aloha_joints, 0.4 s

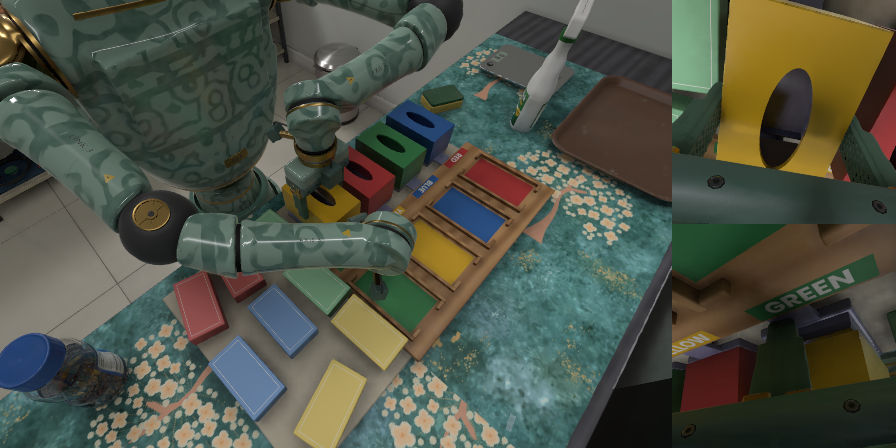R joints 83 -1 -90 51 -102 105 36, 472 51 37, -51 27 -82, -37 -93 -7, 0. L joints 96 22 -97 117 114 -102 127, 387 45 93, -1 0 -100, -1 100 0, 82. Torso joints 264. Base. Camera 701 -209 609, -41 38 -83, 71 71 -2
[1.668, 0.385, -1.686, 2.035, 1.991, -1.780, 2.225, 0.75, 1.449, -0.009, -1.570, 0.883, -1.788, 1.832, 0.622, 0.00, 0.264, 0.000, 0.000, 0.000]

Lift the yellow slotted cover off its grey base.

[1.705, 0.390, -1.654, 2.047, 2.059, -1.815, 2.242, 0.66, 1.488, -0.009, -1.567, 0.880, -1.779, 1.864, 0.611, 0.00, 0.266, 0.000, 0.000, 0.000]
